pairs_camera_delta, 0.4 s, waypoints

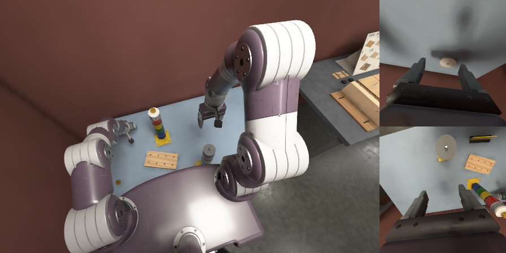R 88 -20 706, 0 49 87, -95 26 -15, 76. L -405 14 1064, -16 4 99, -94 29 -16, 82. Base. Camera 997, 0 -49 -87

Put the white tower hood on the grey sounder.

R: position x=+0 y=+0 z=+0 rotation rx=+0.0 ry=-0.1 rz=+0.1 | L: position x=+0 y=+0 z=+1 | base forward=+55 left=+12 turn_left=+0.0
